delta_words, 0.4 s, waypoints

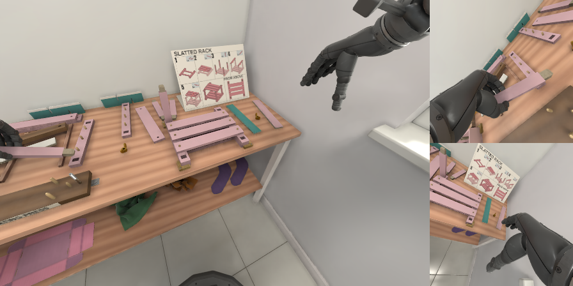R 257 174 351, 0 100 0, -17 0 99, 96, tips 15 -12 123, 21 106 124, 4 106 125, -13 107 122, -28 104 102. L -560 341 291, -16 99 4, 27 8 -96, 25, tips 16 -29 123, 21 -69 125, 4 -69 125, -12 -69 121, -27 -66 109. Base. Camera 1262, 2 71 70, 100 -3 0

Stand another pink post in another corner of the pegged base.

R right 1 tipaway 0 L right 73 up 51 away 32 tipaway 2 cw 7 tipleft 10 close 15t500483495i499510497m500507498r500503499l500501500 B500500500
